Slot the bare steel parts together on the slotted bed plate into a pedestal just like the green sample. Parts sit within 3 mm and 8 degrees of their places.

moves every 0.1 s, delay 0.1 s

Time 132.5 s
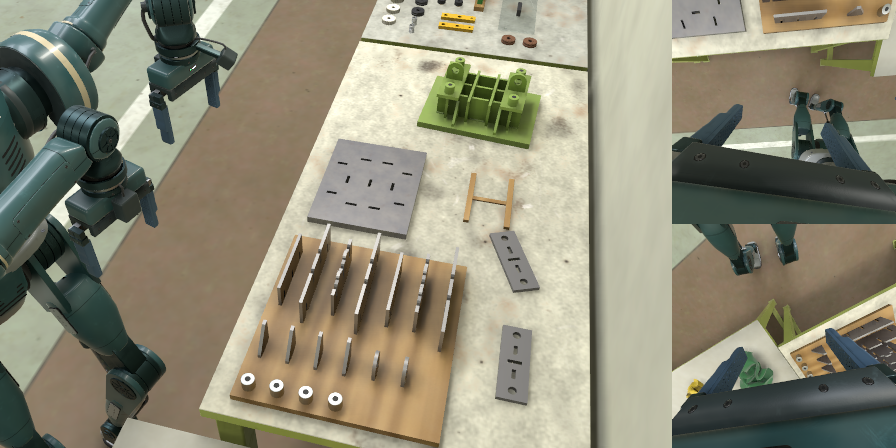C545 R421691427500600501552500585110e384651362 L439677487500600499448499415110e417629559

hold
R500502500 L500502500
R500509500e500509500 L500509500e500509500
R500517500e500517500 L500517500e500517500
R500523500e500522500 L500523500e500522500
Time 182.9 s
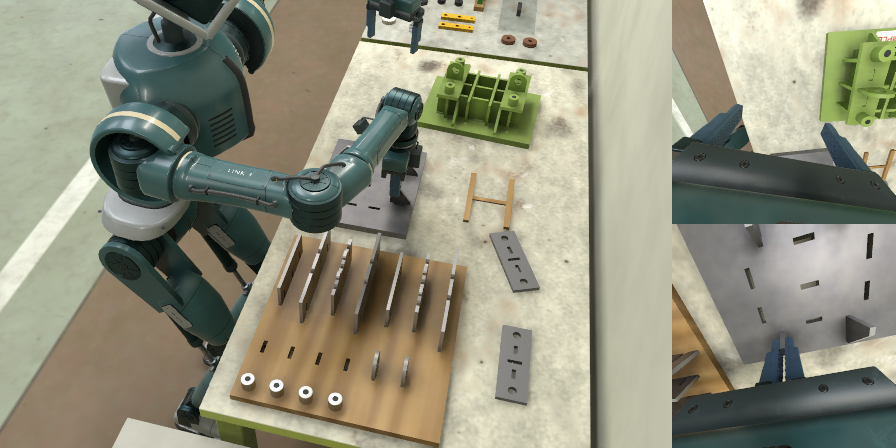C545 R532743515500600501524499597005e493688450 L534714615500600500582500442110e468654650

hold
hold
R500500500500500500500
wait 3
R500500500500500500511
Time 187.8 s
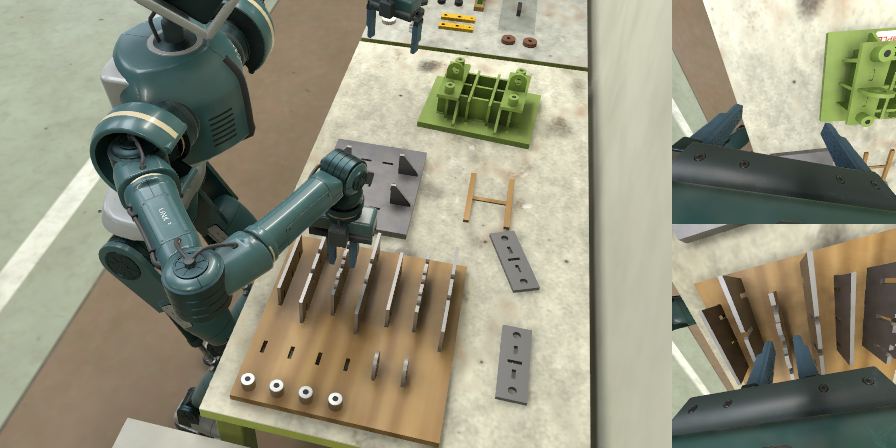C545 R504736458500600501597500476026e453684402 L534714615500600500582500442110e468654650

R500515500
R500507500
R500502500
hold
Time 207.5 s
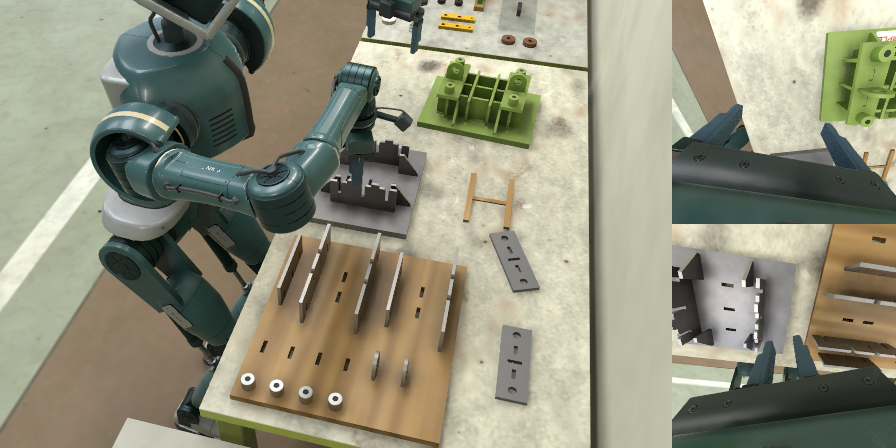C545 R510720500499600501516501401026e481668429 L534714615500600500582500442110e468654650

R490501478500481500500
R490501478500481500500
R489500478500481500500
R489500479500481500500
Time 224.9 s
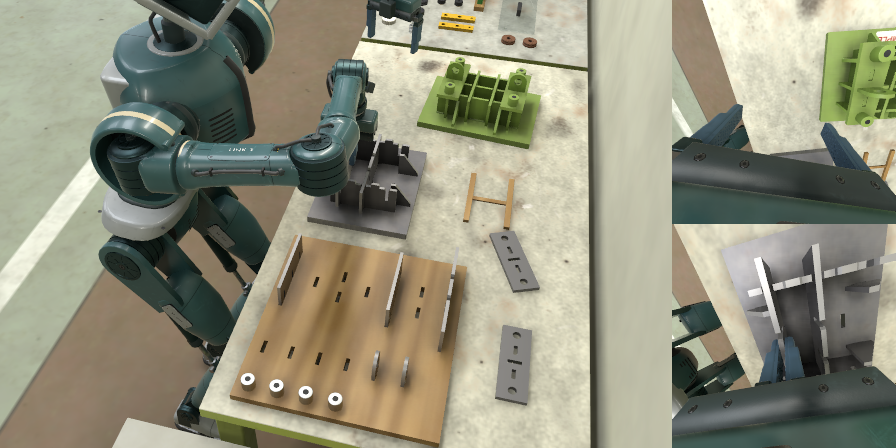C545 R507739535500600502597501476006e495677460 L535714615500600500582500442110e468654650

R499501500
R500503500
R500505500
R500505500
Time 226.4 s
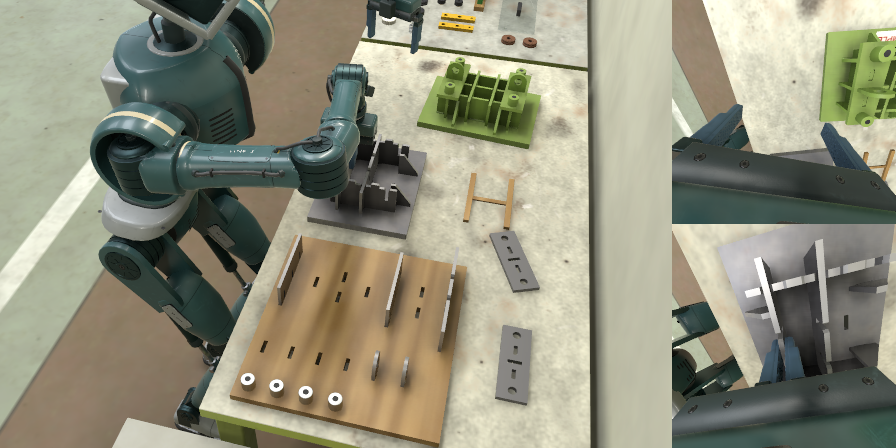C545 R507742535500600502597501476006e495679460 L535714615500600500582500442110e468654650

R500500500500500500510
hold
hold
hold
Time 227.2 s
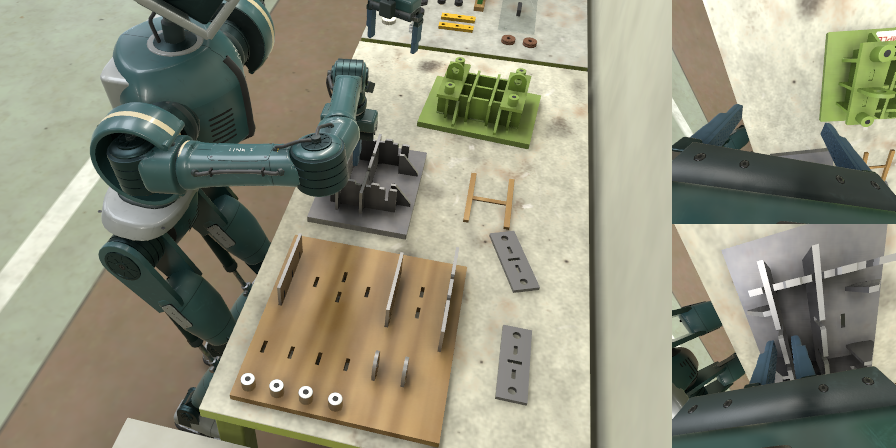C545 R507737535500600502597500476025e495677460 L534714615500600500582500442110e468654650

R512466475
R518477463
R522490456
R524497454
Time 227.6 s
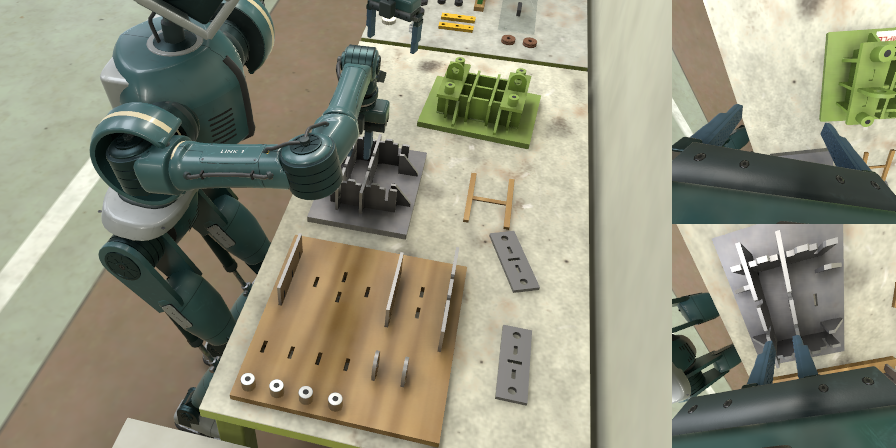C545 R513726522500600501597500476026e492671451 L534714615500600500582500442110e468654650

R524500453
R524501453
R524501453
R524501453
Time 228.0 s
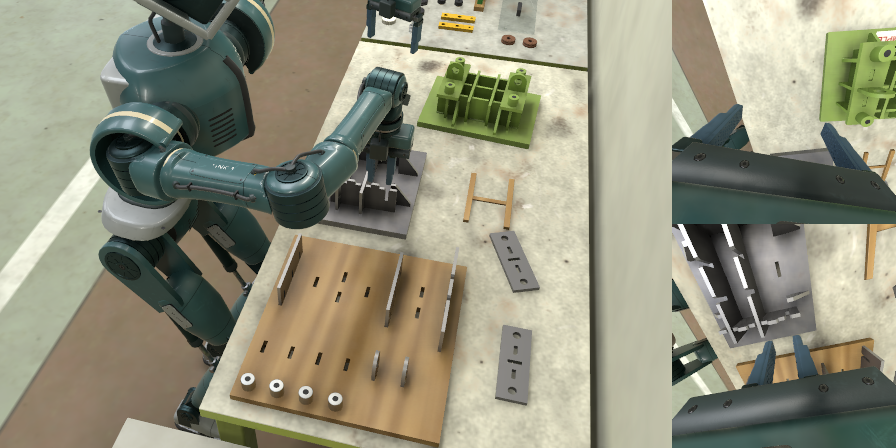C545 R524725502500600501597500476026e487673437 L534714615500600500582500442110e468654650

R524501452
R523501453
R523500453
R524500453
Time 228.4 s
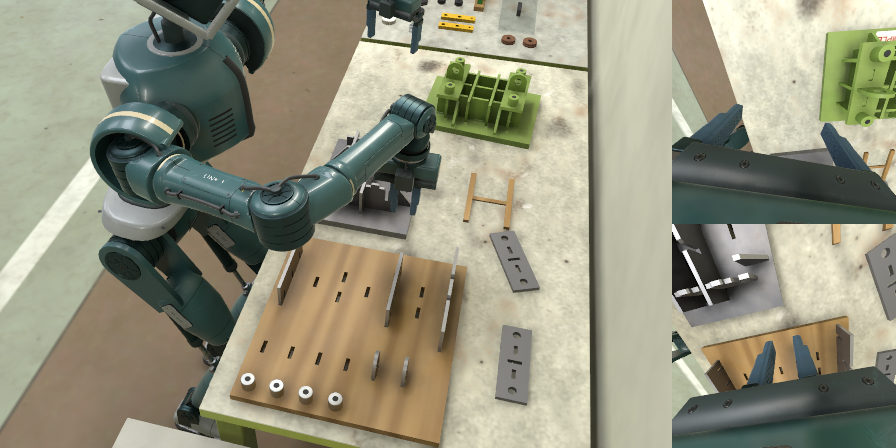C545 R534726481500600501597500477026e482675428 L534714615500600500582500442110e468654650

R524500453
R524501453
R524501454500501500500
R522503457
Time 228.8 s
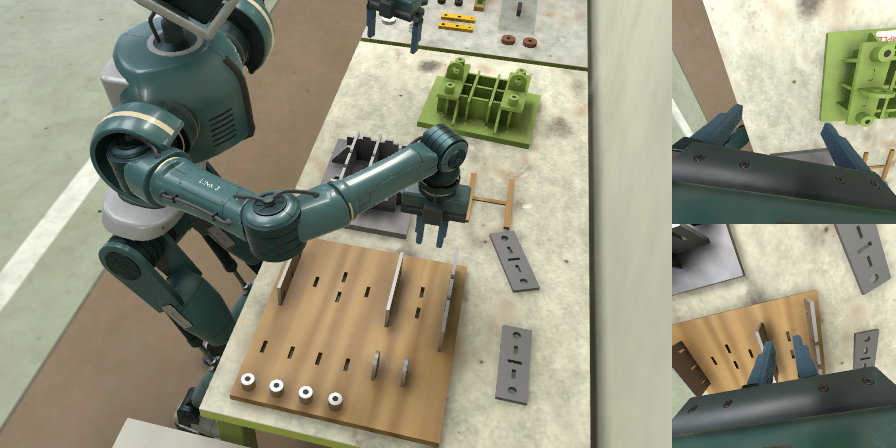C545 R544726463500600501597500476026e479677424 L534714615500600500582500442110e468654650

R519507463
R513511474
R508513485
R503509494
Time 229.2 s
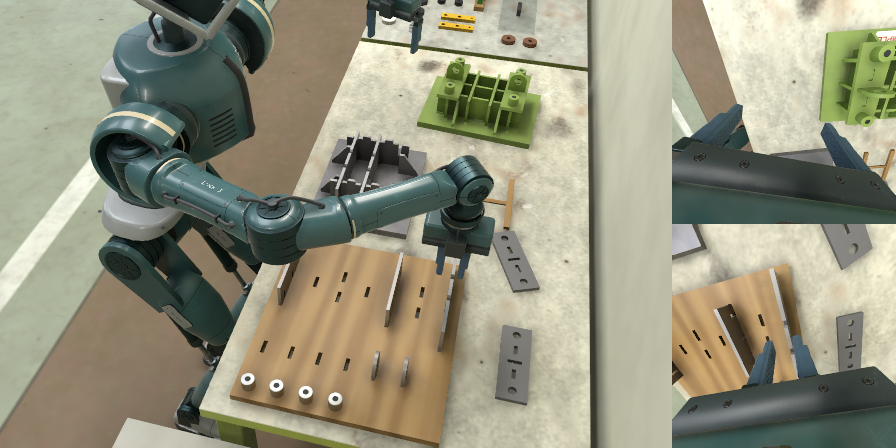C545 R552730447500600502597501476026e480679425 L534714615500600500582500442110e468654650

R501504499
hold
hold
hold
hold
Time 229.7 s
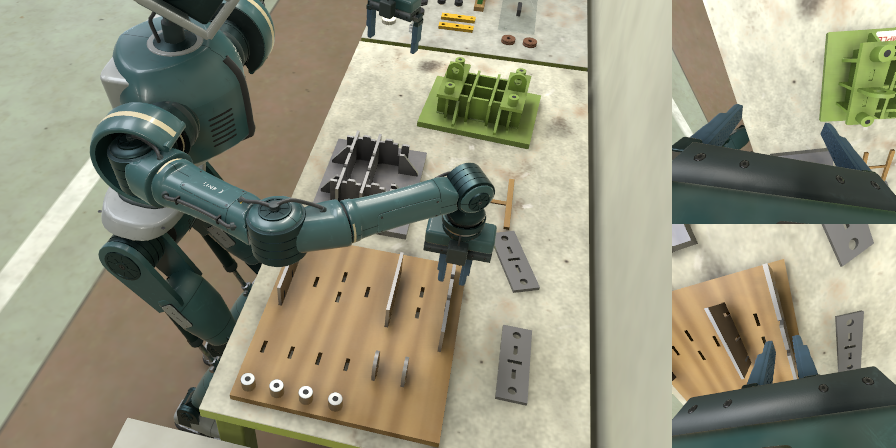C545 R553731446500600501597500476026e480680425 L534714615500600500582500442110e468654650

hold
R500507501
R501514501500499500500
R501520501
R501521500
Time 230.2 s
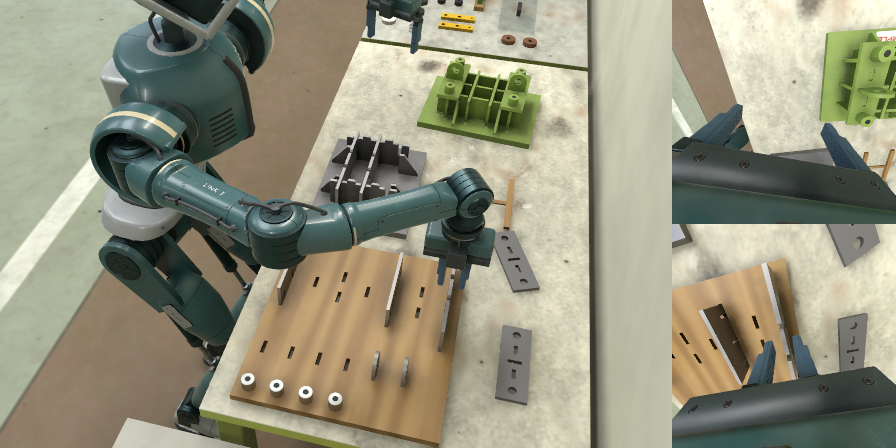C545 R553735446500600501597500476026e480681425 L534714615500600500582500442110e468654650

R500518500
R500511500
R500505500
R500502500
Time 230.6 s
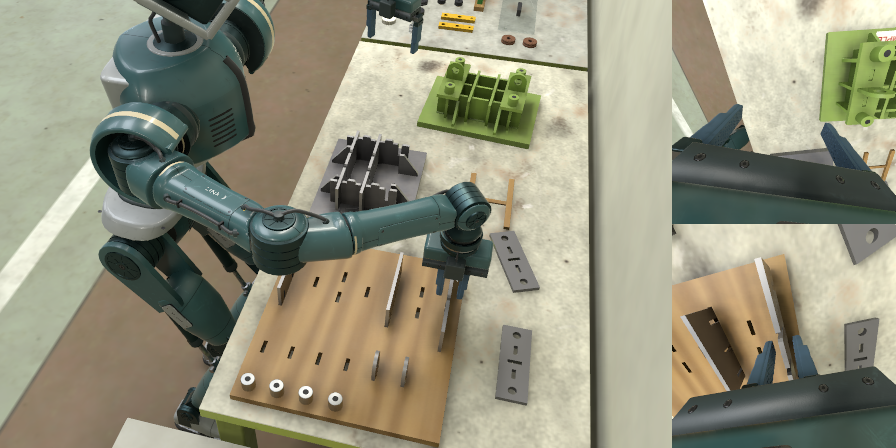C545 R553742446500600501597500476026e481685425 L534714615500600500582500442110e468654650

hold
R500500500499500500474
hold
hold
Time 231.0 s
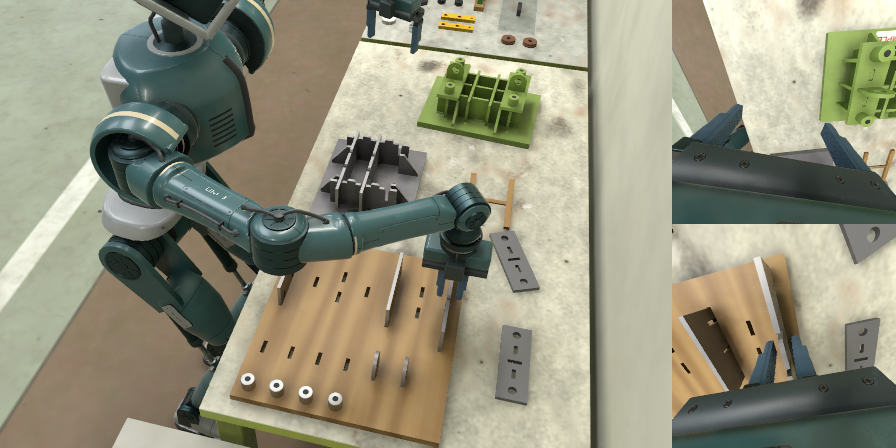C545 R553742447500600501597500476019e481685425 L534714615500600500582500442110e468654650

hold
hold
hold
R500495500
R500487500
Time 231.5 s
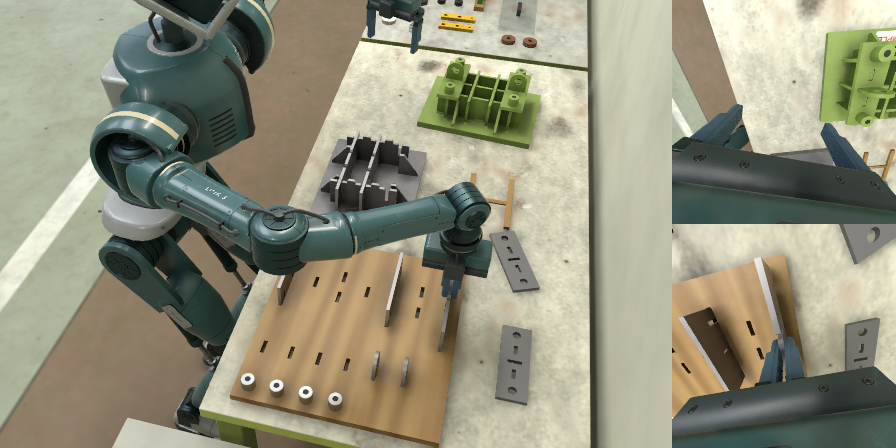C545 R553742447500600500597500476006e481685425 L534714615500600500582500442110e468654650

R500472502
R498457506
R496451517
R492457531e501477507
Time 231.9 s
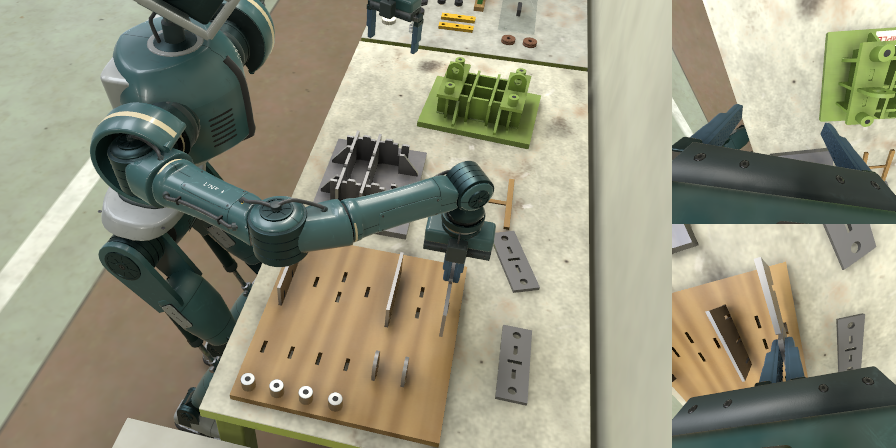C545 R552729448500600500597500476006e481680425 L535714615500600500582500442110e468654650

R489469542e503483509
R487481549e505488511
R487489553501500500500e507493513
R487495554e509495516
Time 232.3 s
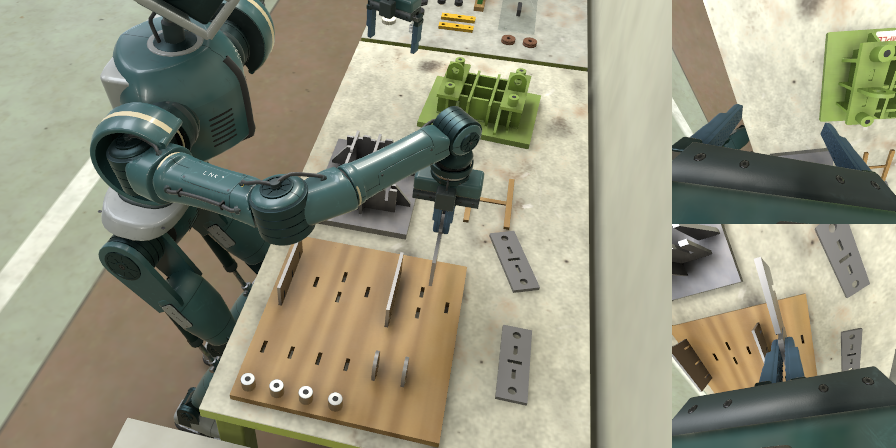C545 R547718467500600500597500476006e482673429 L535714615500600500582500442110e468654650

R486498554e510496519
R486499554e511496522
R486499553e512496525
R486498554
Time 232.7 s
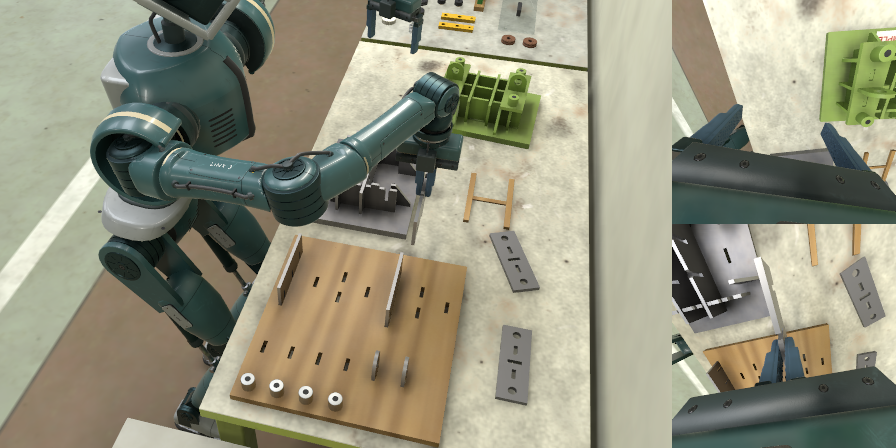C545 R542718487500600501597500476006e486671437 L534714615500600500582500442110e468654650

R486499554
R486500554
R487503552
R488505548
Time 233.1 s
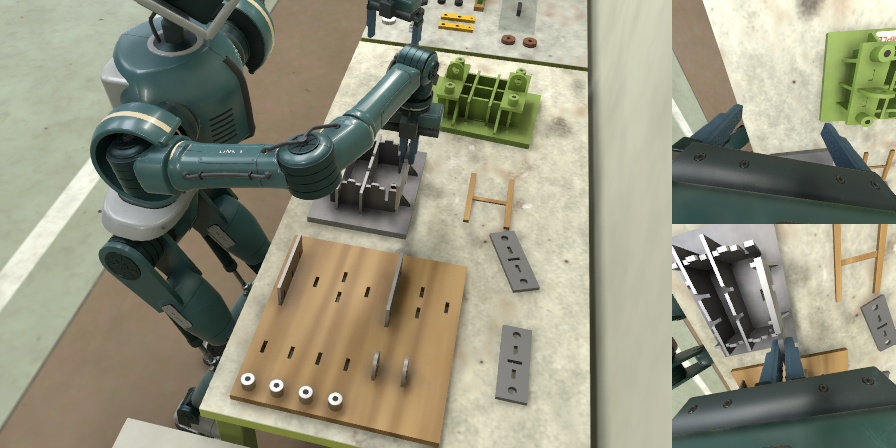C545 R536718511500600501597501476006e491670450 L535714615500600500582500442110e468654650

R490508539
R493511525
R497510512
R499506504
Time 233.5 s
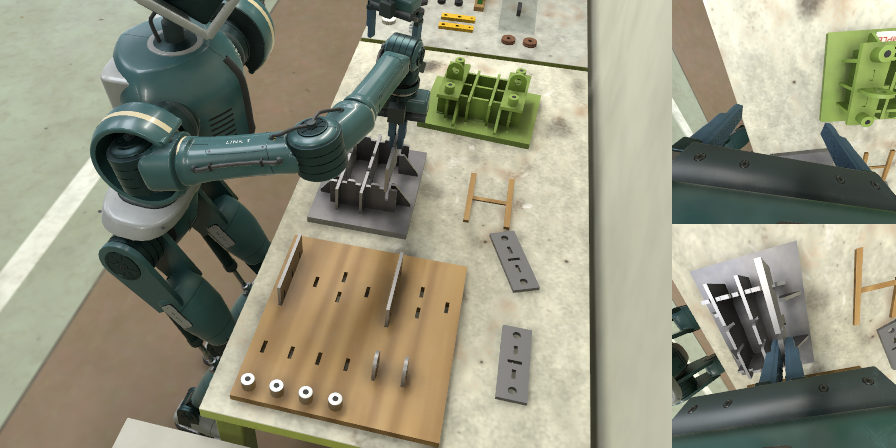C545 R532722528500600501597501476006e494672462 L535714615500600500582500442110e468654650

hold
hold
hold
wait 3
R500502500499500500500
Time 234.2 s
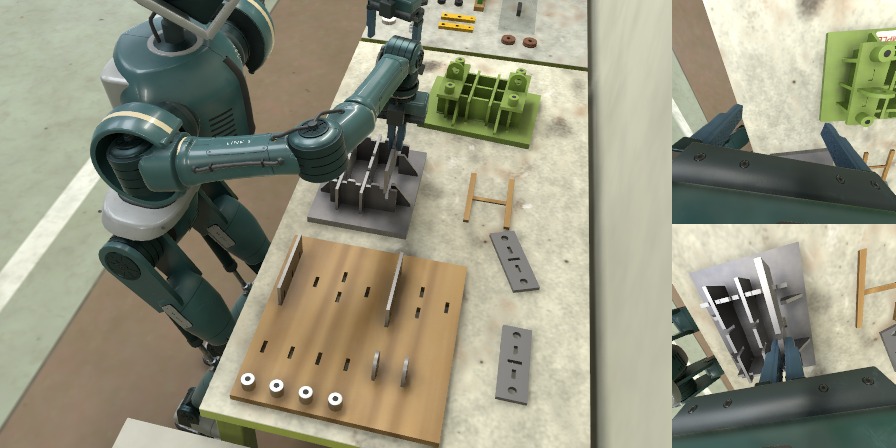C545 R531724529500600501597501476006e494672463 L535714615500600500582500442110e468654650

R500507500
R500515500
R500519500
R500517500
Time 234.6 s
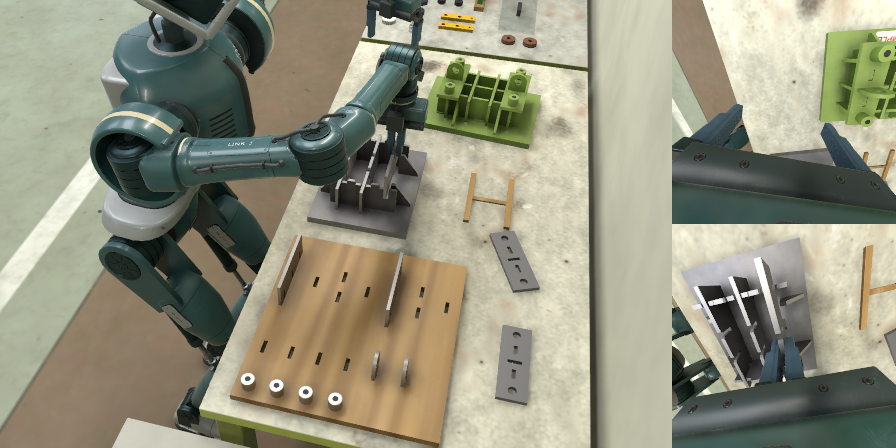C545 R531728529500600500597500476006e495674463 L535714615500600500582500442110e468654650

R499514500
R500511500
R500510500
R500509500
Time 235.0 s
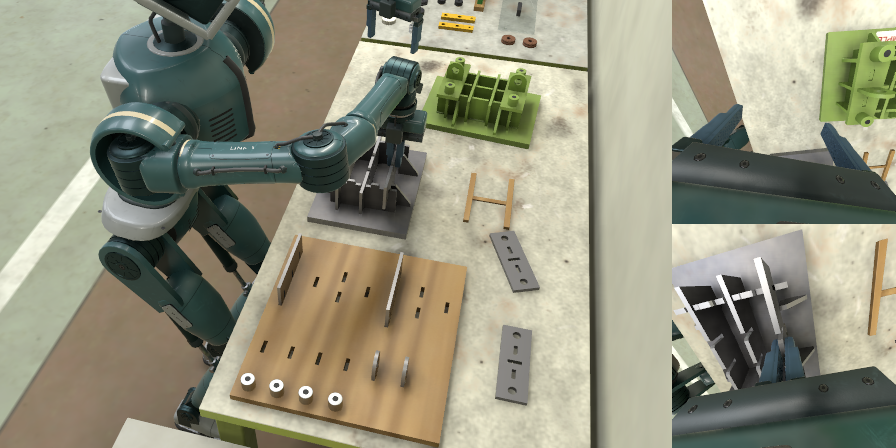C545 R532736529500600500597500476006e495678463 L535714615500600500582500442110e468654650

R500508500
R500504500
R499501500
R498499500
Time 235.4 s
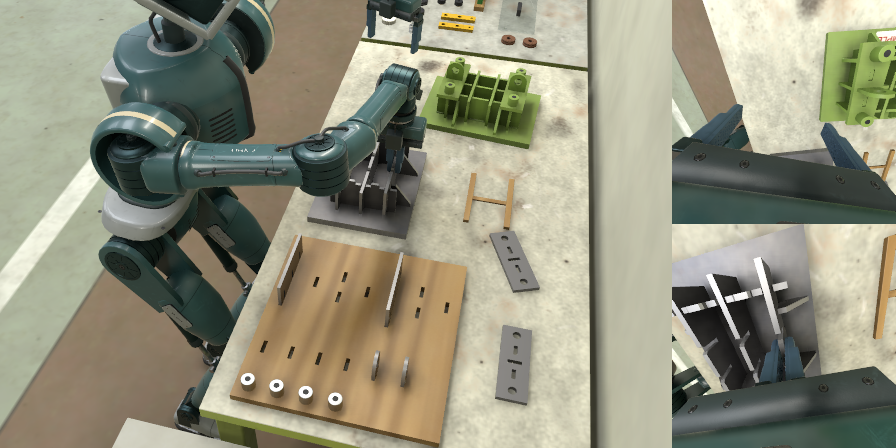C545 R532739529500600500597500476006e495680463 L535714615500600500582500442110e468654650

hold
R499500500
R500503500
R500506500
R500506500
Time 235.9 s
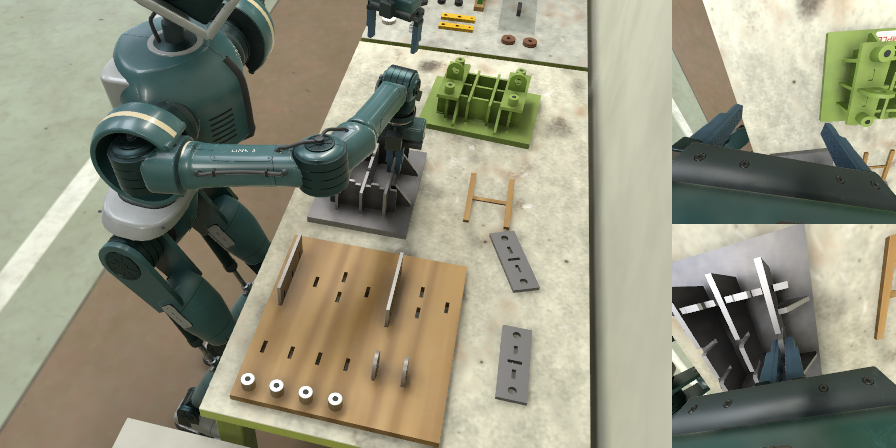C545 R531740529500600500597500476006e495681462 L535714615500600500582500442110e468654650

hold
R499501500
hold
hold
R500498500
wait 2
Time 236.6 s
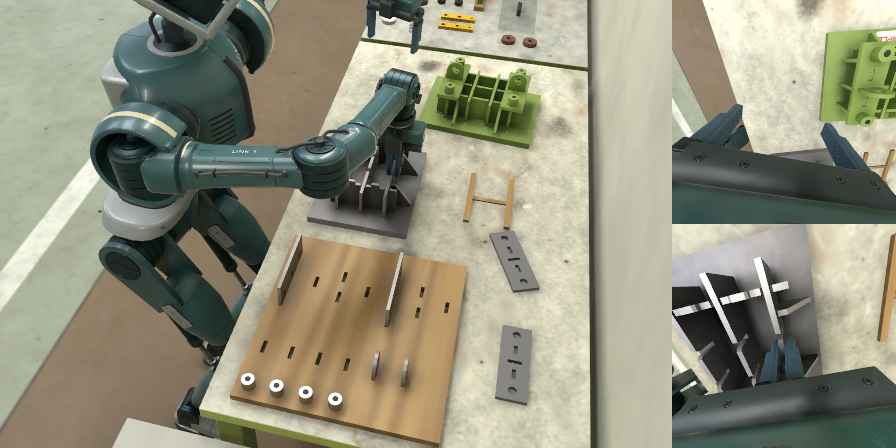C545 R531742529500600500597500476006e496681463 L535714615500600500582500442110e468654650

hold
R500500500500500500510
hold
hold
hold
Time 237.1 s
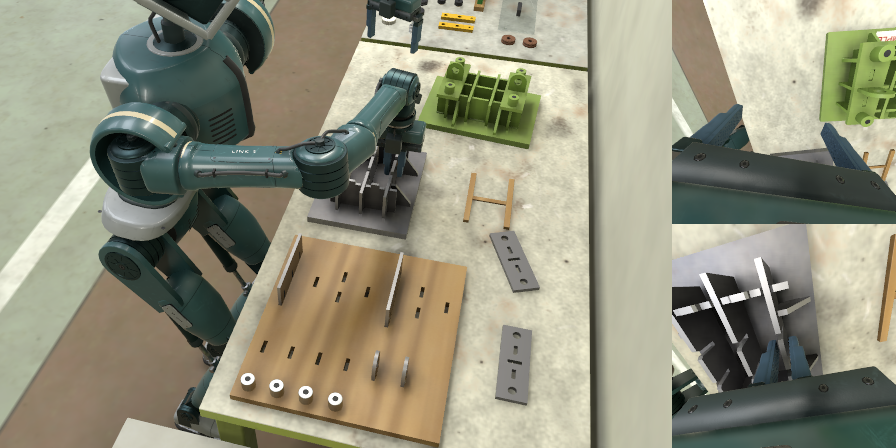C545 R531742529500600501597500476016e495681463 L534714615500600500582500442110e468654650

R500495500500500500506
R499482500
R496470496499500500504
R488464486
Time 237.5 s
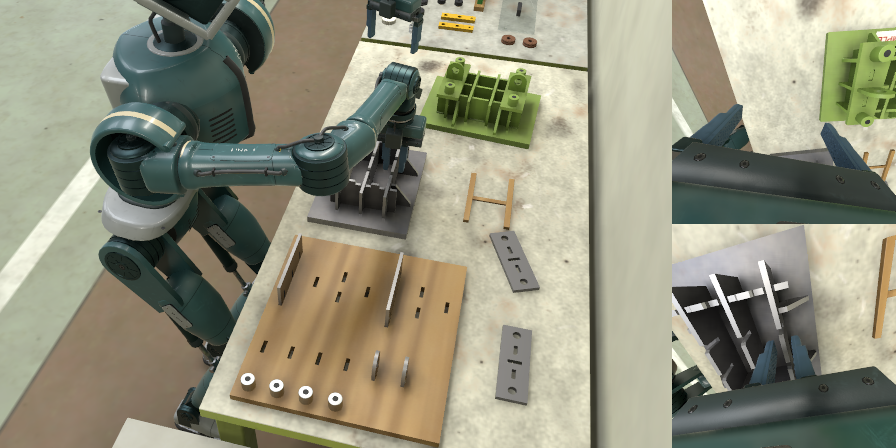C545 R531737529500600500597500476025e495680462 L535714615500600500582500442110e468654650

R479468476
R472480466
R467492461501500501500
R465499459
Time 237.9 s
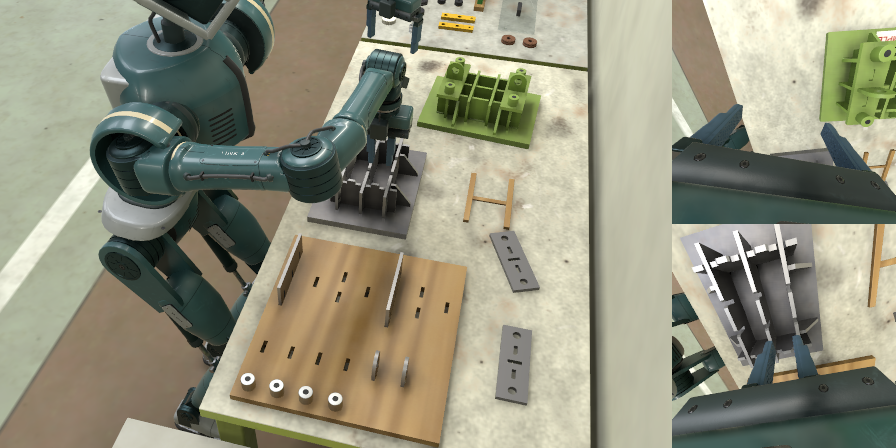C545 R522725517500600500597500476026e492672451 L534714615500600500582500442110e468654650

R464501459
R464501459
R464501459
R464501458
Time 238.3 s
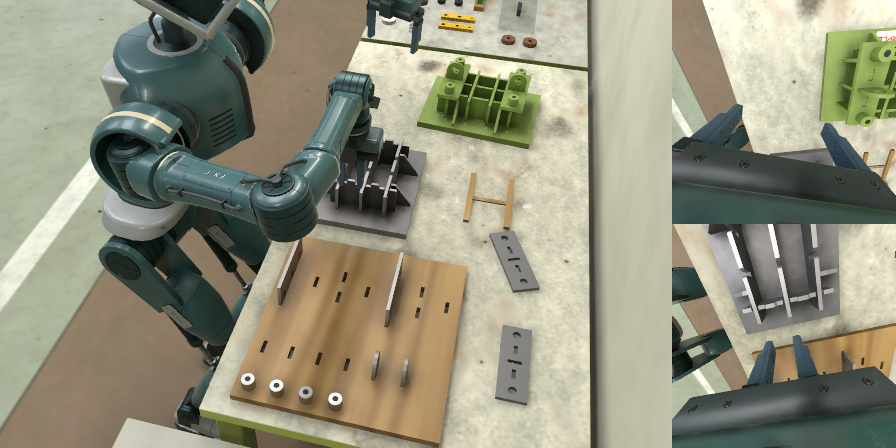C545 R506725499500600501597500477026e483673430 L534714615500600500582500442110e468654650

R464501458
R464502459500500500500e459502461
R465504460
R468509463
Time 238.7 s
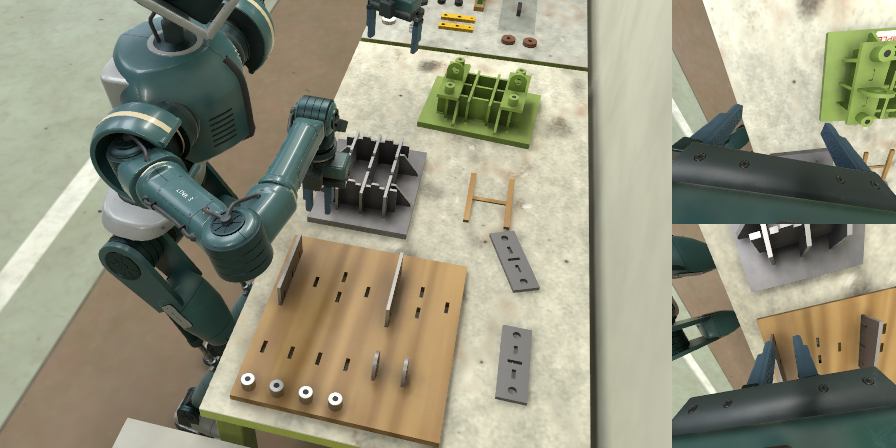C545 R493726484501600501597500476026e467674412 L534714615500600500582500442110e468654650

R474514470
R483517482
R492516492
R498510497
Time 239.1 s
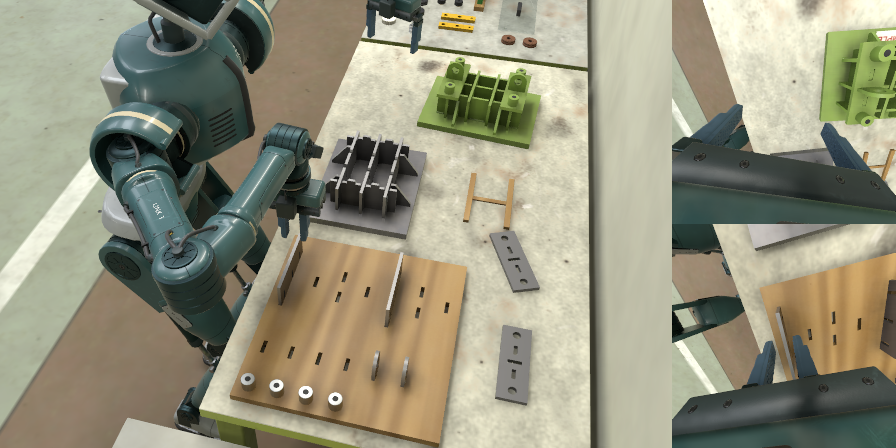C545 R482731471501600501597500476026e451678402 L534714615500600500582500442110e468654650

R500505499
hold
hold
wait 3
R499507500
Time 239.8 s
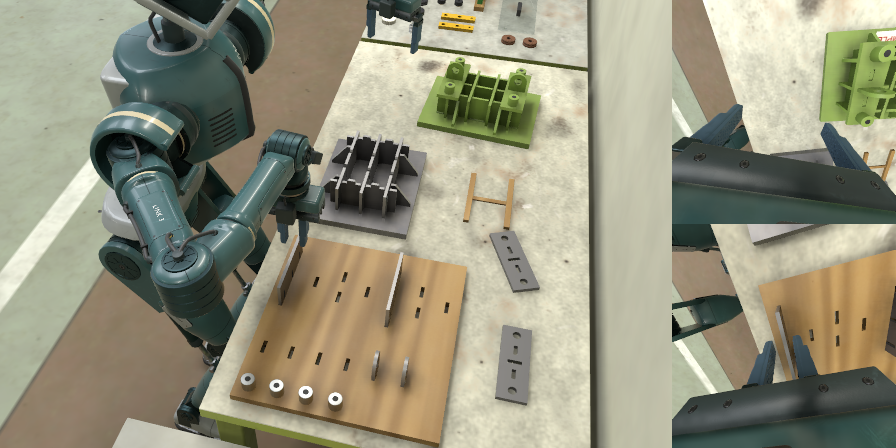C545 R482734470500600501597500476026e451680401 L534714615500600500582500442110e468654650

R499515500
R499520499500501501500
R500522499
R500518500
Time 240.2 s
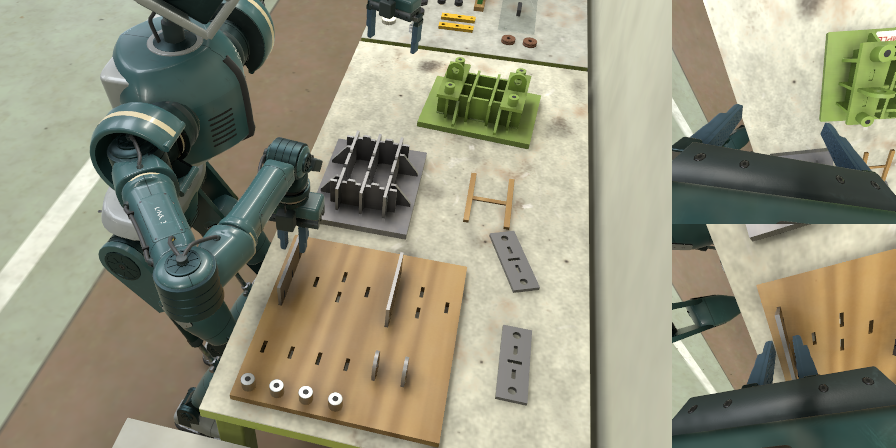C545 R481739470500600501597501476026e451683401 L534714615500600500582500442110e468654650

R500512500
R500506500
R500502500
hold
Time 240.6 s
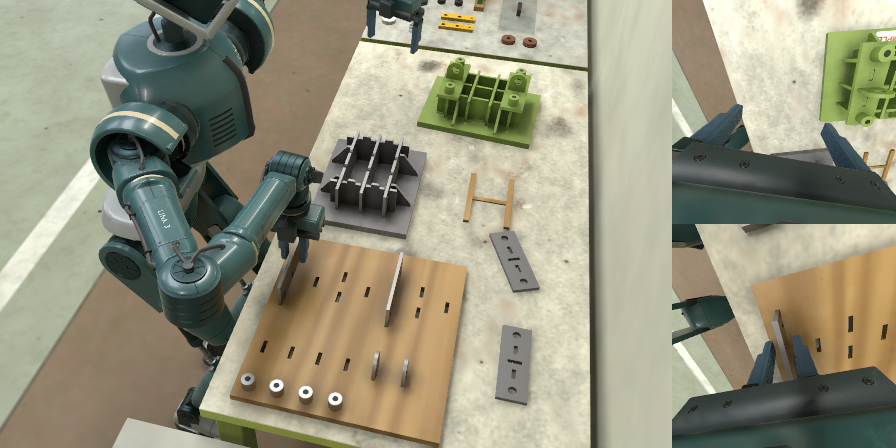C545 R481745470499600501597501476026e451686401 L534714615500600500582500442110e468654650

R499500500500500500474
hold
R500500500
hold
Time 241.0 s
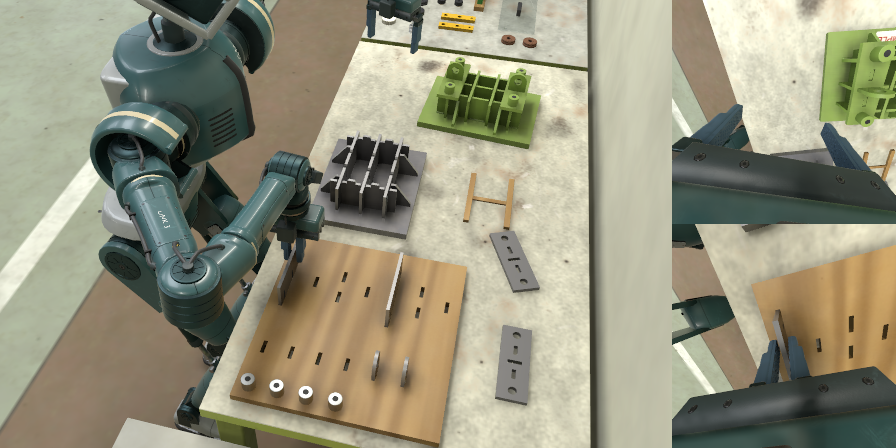C545 R481745470499600501597501476014e451686401 L534714615500600500582500442110e468654650

hold
hold
R500498501
R500491501
R500481500e499487500
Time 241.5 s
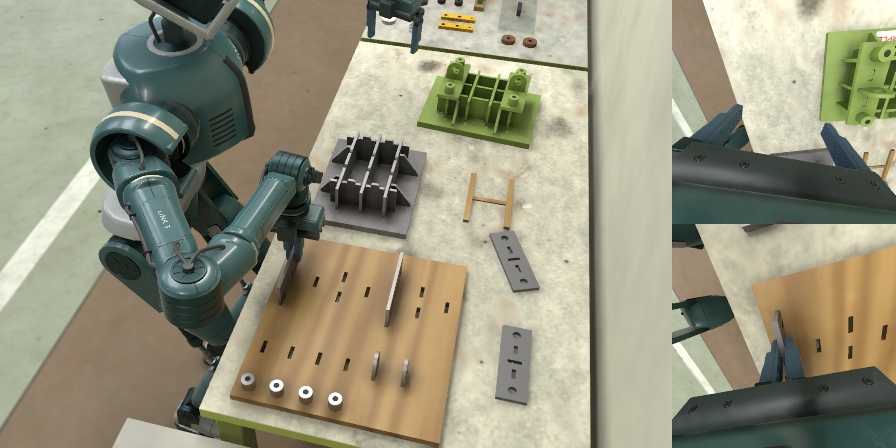C545 R481744470499600501597501476006e451686401 L535714615500600500582500442110e468654650

R501467501500501500500
R503455504500503500500
R509455512500508500500
R515462521500514500500
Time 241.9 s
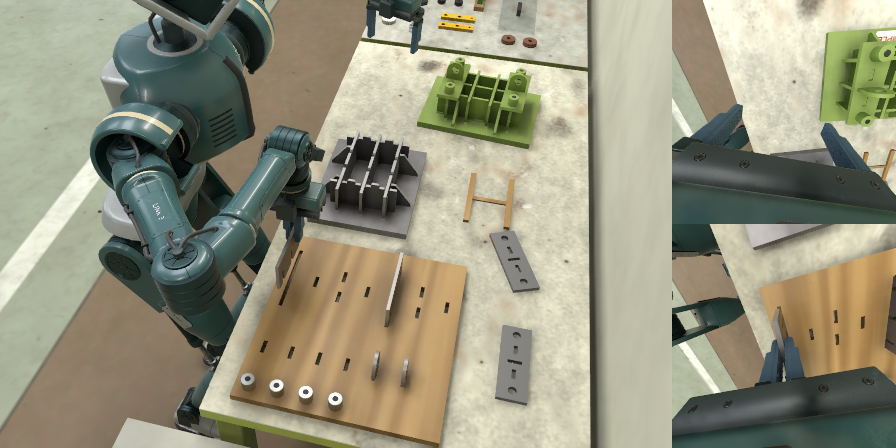C545 R482729472500600501596501472006e451679402 L534714615500600500582500442110e468654650

R519473526499517500500
R520483527499518500500
R519490527500518500500e527485524
R519493527500518500500e524486523
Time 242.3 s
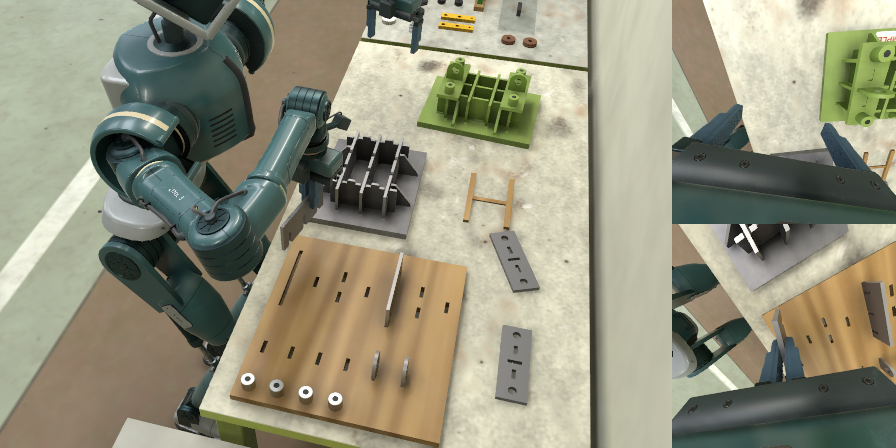C545 R490719483499600501586501449006e464671410 L535714615500600500582500442110e468654650

R519496527500519500500e523488525
R519498527500519500500
R519498527500518500500
R519498527500518499500
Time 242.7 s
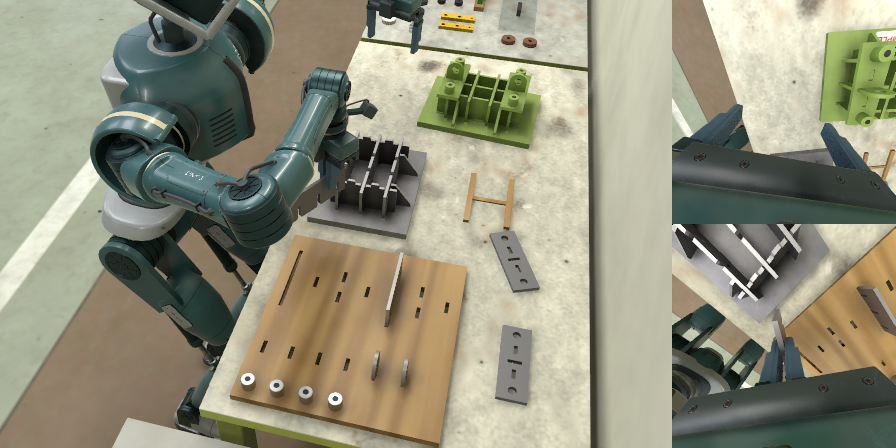C545 R498718495499600501568501427006e474666421 L534714615500600500582500442110e468654650

R519499527500518499500
R519500527500518500500
R519500527500518501500
R519499527500518500500
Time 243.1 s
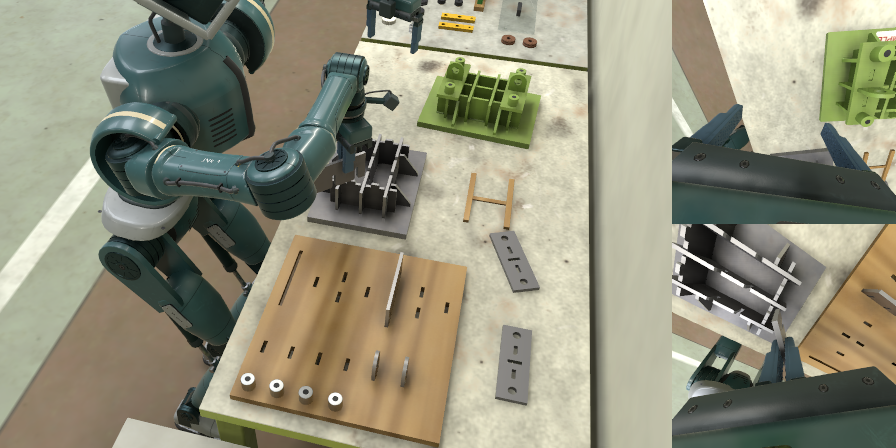C545 R506718505500600501548501413006e482664433 L534714615500600500582500442110e468654650

R519499527500519500500
R519499527500519500500
R519500527500518500500
R519500527500518500500
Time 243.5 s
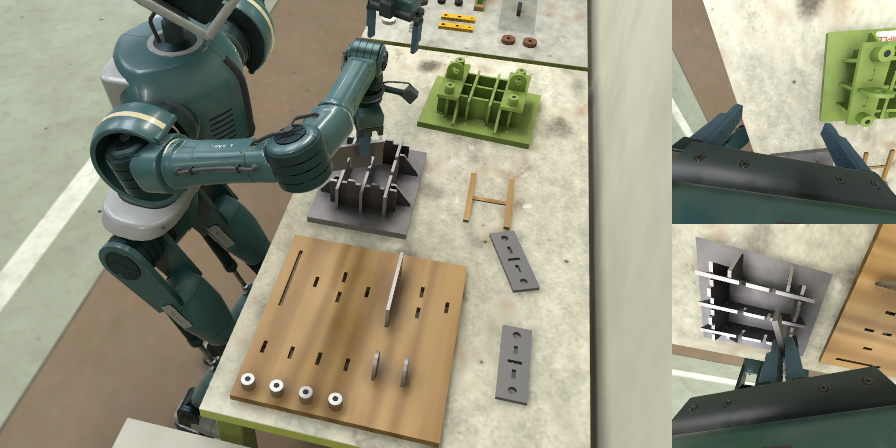C545 R515718518499600501518501402006e488663446 L535714615500600500582500442110e468654650

R519501527500518500500
R519502526500518500500
R518504525500517500500
R516506523500515500500
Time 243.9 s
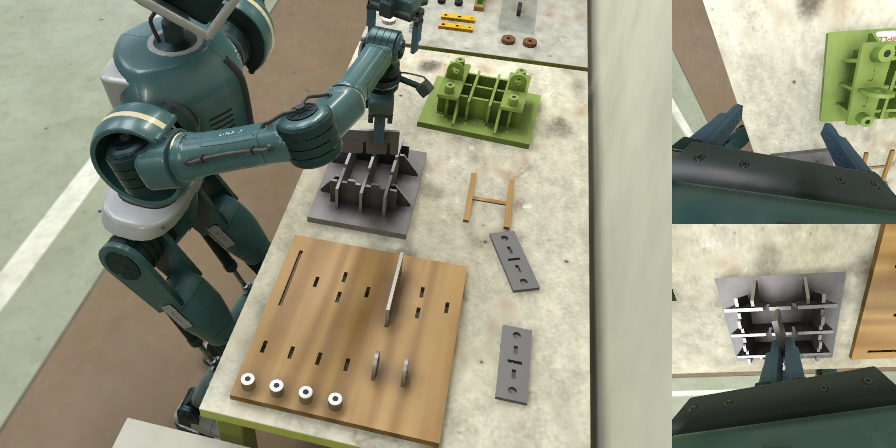C545 R522719529499600501494501400006e491663459 L534714615500600500582500442110e468654650

R511509517500511500500
R507511510500507500500
R503508504
R501503501501501500500
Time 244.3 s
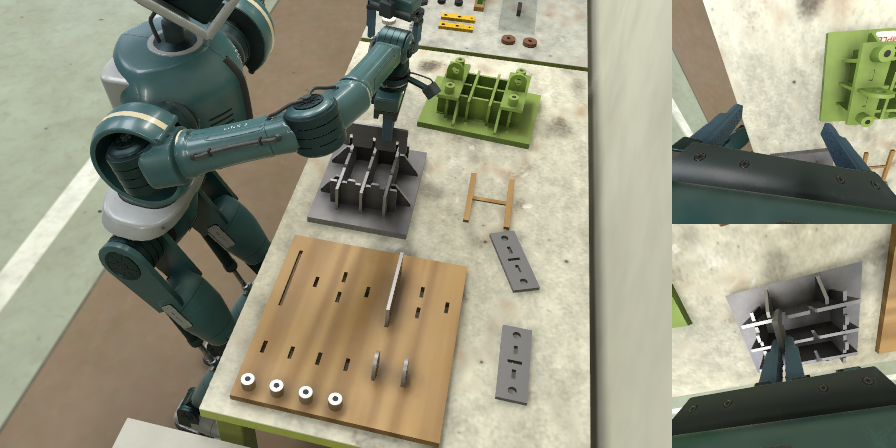C545 R528724537499600501476501403006e493665469 L535714615500600500582500442110e468654650

hold
hold
R499499500
hold
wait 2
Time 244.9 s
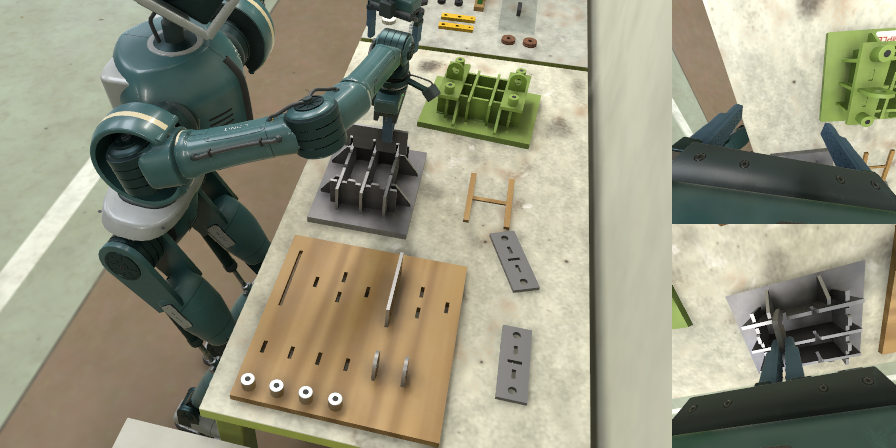C545 R528725537500600502476501403006e493666469 L535714615500600500582500442110e468654650

R499500498
R498502496499500501500
R498503496
R499505499
R500512500
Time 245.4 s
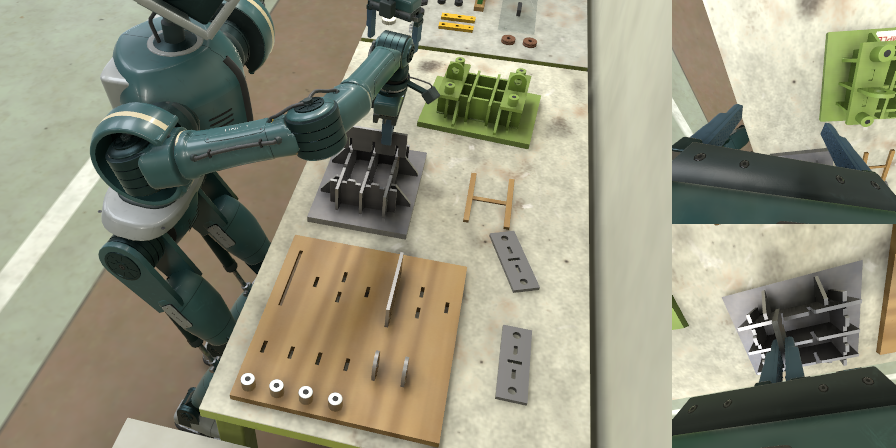C545 R527726535499600501476500403006e493666468 L535714615500600500582500442110e468654650

R499519500
R499519500
R499515500
R500512500
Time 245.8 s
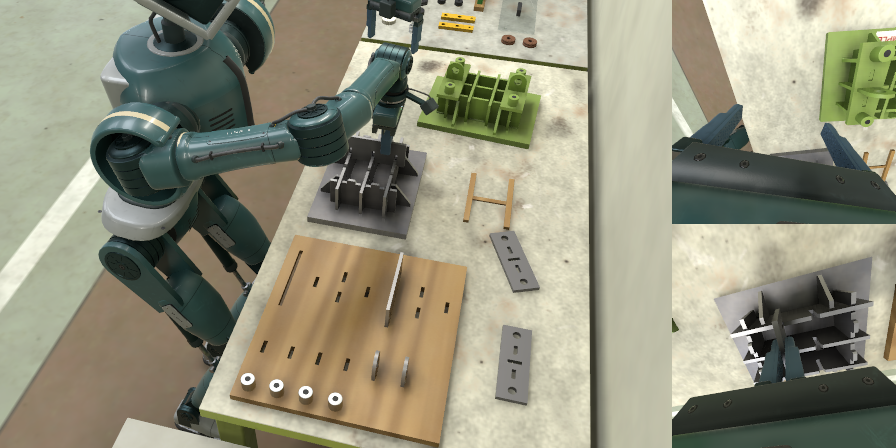C545 R527733535499600501476500403006e494670468 L535714615500600500582500442110e468654650

R500510500
R499512500
R499514500
R499512500
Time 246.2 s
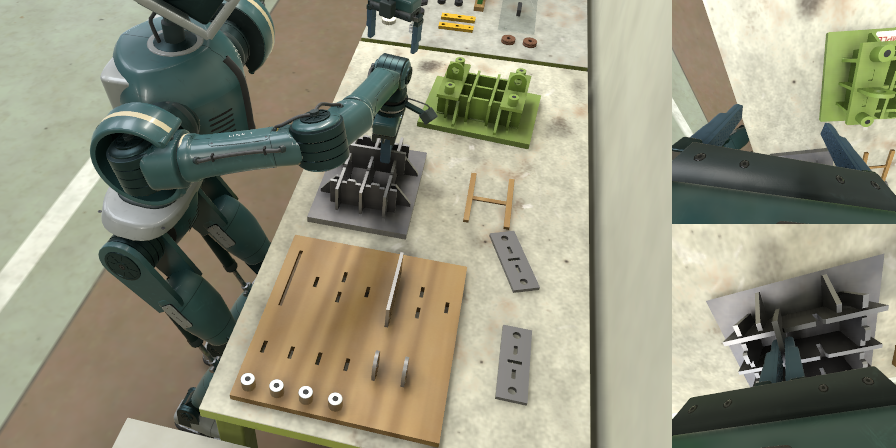C545 R527738535499600501476500403006e495672468 L535714615500600500582500442110e468654650

R499508500
R499504500
hold
hold
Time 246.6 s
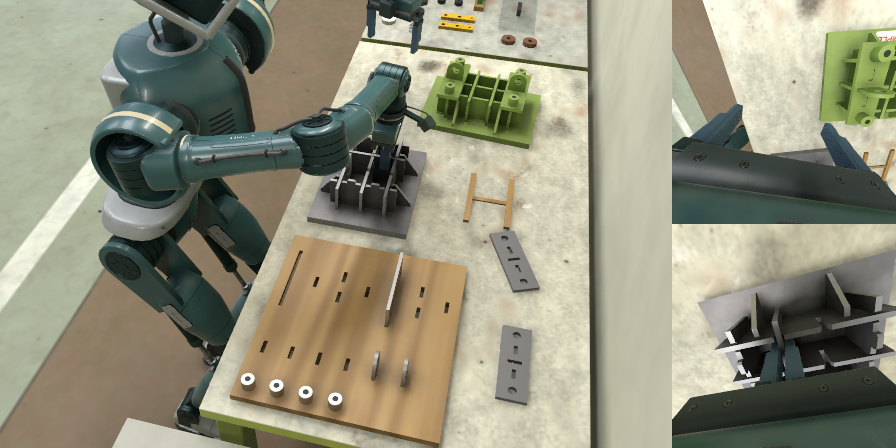C545 R527742535499600501476500403006e495674468 L534714615500600500582500442110e468654650

R500499500
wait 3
R500500500500500500510
hold
hold
